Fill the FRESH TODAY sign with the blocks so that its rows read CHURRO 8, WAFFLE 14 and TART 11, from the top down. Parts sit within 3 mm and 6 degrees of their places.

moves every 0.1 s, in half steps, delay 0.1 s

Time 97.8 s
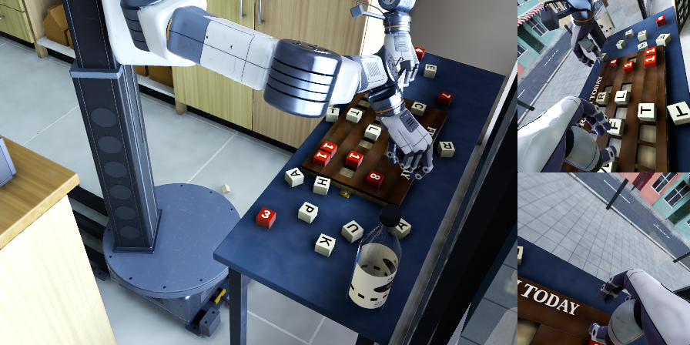C544 R581687455500600500577500436039t515520624i524573625m506573625r490540566l479539559e517603410 L583686523496600495486504599023t515472624i524434625m506435625r490460566l479461559e533630612

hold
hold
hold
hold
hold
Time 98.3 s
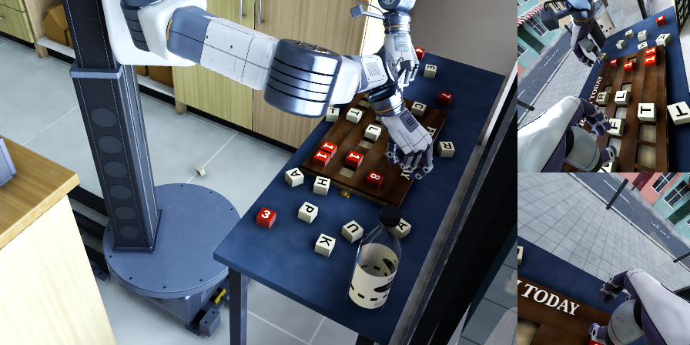C544 R581687455500600500577500436039t515520624i524573625m506573625r490540566l479539559e517603410 L583686523496600495486504599023t515472624i524434625m506435625r490460566l479461559e533630612

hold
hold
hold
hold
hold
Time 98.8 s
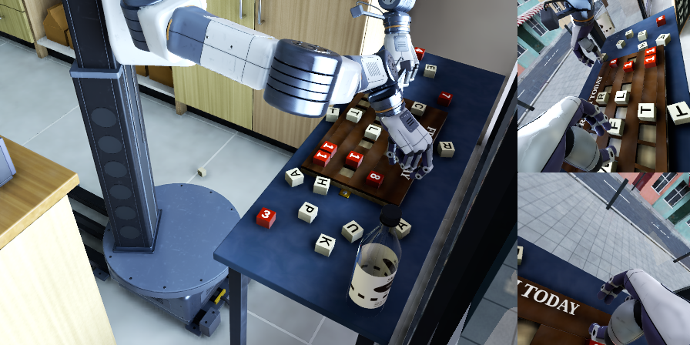C544 R581687455500600500577500436039t515520624i524573625m506573625r490540566l479539559e517603410 L583686523496600495486504599023t515472624i524434625m506435625r490460566l479461559e533630612

L501498508t500510500i500490500m500489500
L501496520502504500500
L504494545502508498500
L506492567502512496500
L509494590504516497500
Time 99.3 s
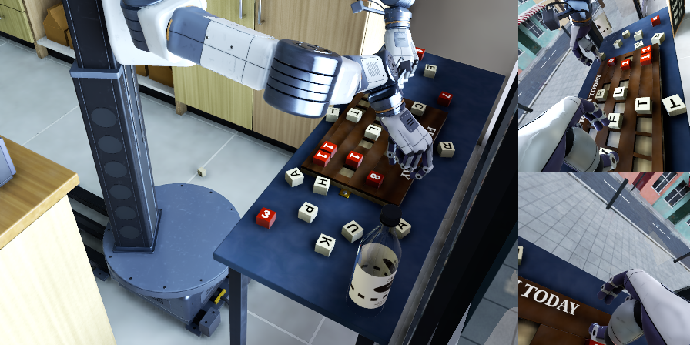C544 R581687455500600500577500436039t515520624i524573625m506573625r490540566l479539559e517603410 L584685529497600496489503599042t515482624i524425625m506424625r490460566l479461559e532629614

L507494602504518497500e478494544
L508498598504516497500e479490542
L508498584502514498500
L505500557502510498500
L504500533502506498500
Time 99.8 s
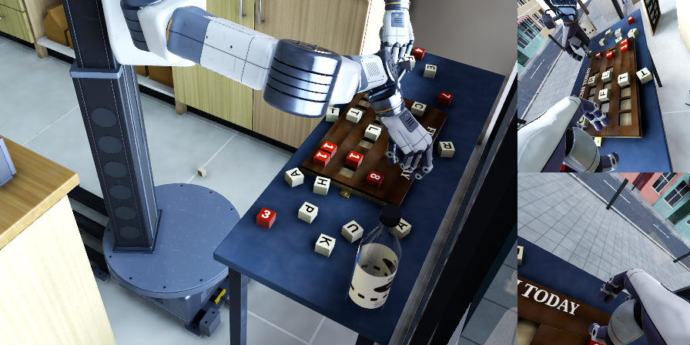C544 R581687455500600500577500436039t515520624i524573625m506573625r490540566l479539559e517604410 L586684551500600499503501600043t515482624i524424625m506424625r490460566l479461559e527628624

L502500514502504500500
L501500504
hold
hold
hold
R494496501500496500500 L497500496500492500500t500497500i500501500m500501500
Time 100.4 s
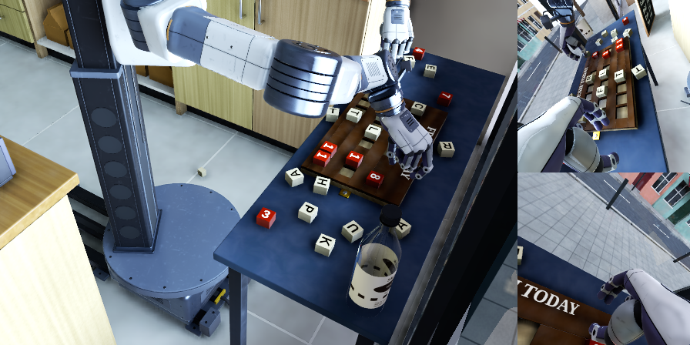C544 R581687455500600500577500436039t515520624i524573625m506573625r490540566l479539559e517603410 L587684554500600500505500600043t515482624i524424625m506424625r490460566l479461559e526628626

R484490502500490500500 L493500493500484500500t500491499i500503500m500504499r500499499l500500499
R463478503500478500500 L484502486500466498500t500496500i500501500m500501500r500499500l501500500
R445466505500466500500 L478502481500450498500t500491499i500504500m500504500r500500498l500500499
R433458508500458500500 L473502474500438496500t500503501i500500501m500500501r500500501l500500501e477474537
R430456509500456500500 L471500472502434498500e482470530
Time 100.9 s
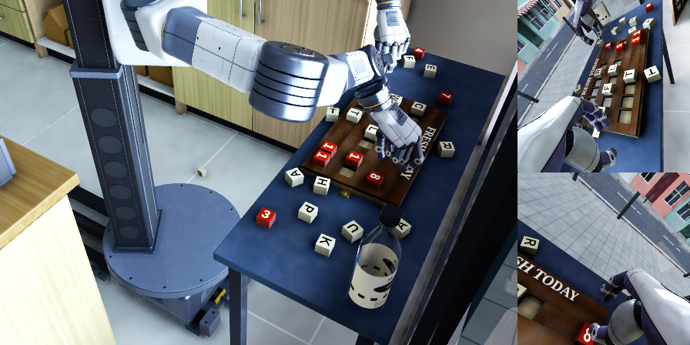C544 R573682456500600500587500450039t515520624i524573625m506573625r490540566l479539559e511601405 L584684551501600501479500598031t515474624i524428625m506427625r490460565l479461559e523627630

R430458509500454500500 L471500470500432498500i500499500e490482517
R430458509502454500500 L471502470500432498500e495498505
R430458509502456500500 L471504470500432498500
R433458508500458502500e421516456 L470504468502426498500
R437460506500460502500 L470504466502418498500
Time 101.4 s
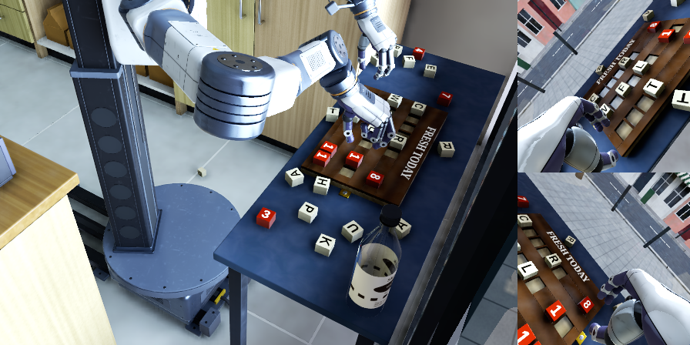C544 R556671459501600500599499487039t515520624i524573625m506573625r490540566l479539559e493599393 L576685544502600503429499570037t515479625i524427625m506427626r490460566l479461560e521624634

R451470504500468500500 L470502464502414498500
R467480504500478500500 L469504462502410498500
R486492502 L468504464504410499500
R496498501 L468504464504410500500e546536393
R500500500502500500500 L466504464506410501500e541534384
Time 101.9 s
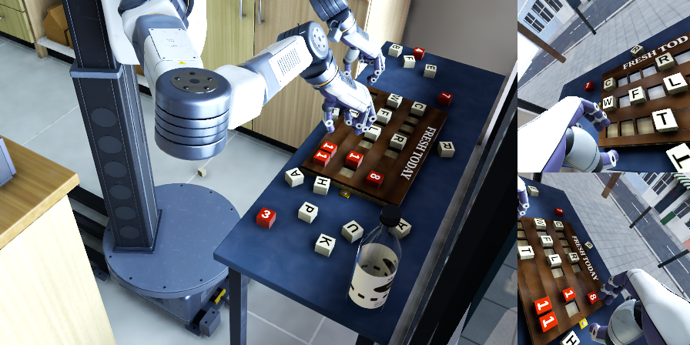C544 R546665460500600500600500507039t515520624i524573625m506573625r490540566l479539559e480603387 L568686535500600505400500503037t515479625i524427625m506427626r490460566l479461560e528633619

R500500500 L465506461506410503500e537520380
L463506461506410503500e535494379
L466508464506408503500e537456384
L468512466503410504500e532434391
L468520466503410504500e521440398
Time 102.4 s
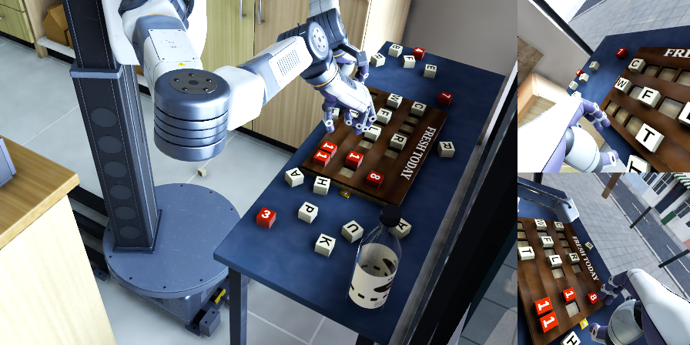C544 R546665460500600500600500507039t515520624i524573625m506573625r490540566l479539559e480603387 L559687526495600506426500433037t515479625i524427625m506427626r490460566l479461560e537634591

L468526468503418504500e509466416
L471530472501428504500e501492432
L480526479502448502500e495508457
L489520489500466502500e495514475
L495512495500484502500
